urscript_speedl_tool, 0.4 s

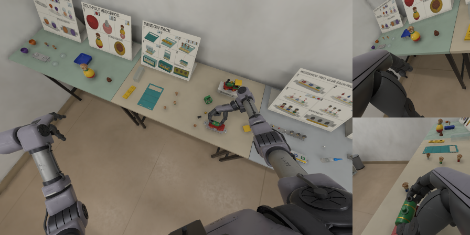R 250 814 286, -28 72 -63, -92 -1 40, 48, tips 16 15 124, 23 79 125, 5 78 125, -12 43 56, -28 40 51. L -553 631 193, 0 100 0, 36 0 -93, 96, tips 15 12 123, 26 -105 124, 5 -106 125, -16 -106 122, -40 -102 103. Base. Camera 882, 0 93 36, 100 0 0

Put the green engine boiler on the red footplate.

speedl(in_tool([0.000, -0.001, 0.001, 0.00, 0.00, 0.00]), a=5) # right
rq_move(120) # right
set_thumb([-0.006, -0.107, 0.036]) # right
set_index([0.005, 0.058, 0.012]) # right
set_middle([0.000, 0.059, 0.018]) # right
set_ring([0.000, 0.000, 0.000]) # right
set_little([0.000, 0.000, 0.000]) # right
speedl(in_tool([0.000, 0.000, 0.000, 0.00, 0.00, 0.00]), a=5) # left
rq_move(0) # left
set_thumb([0.000, 0.000, 0.000]) # left
set_index([0.000, 0.000, 0.000]) # left
set_middle([0.000, 0.000, 0.000]) # left
set_ring([0.000, 0.000, 0.000]) # left
set_little([0.000, 0.000, 0.000]) # left
set_base([0.000, 0.000, 0.000])
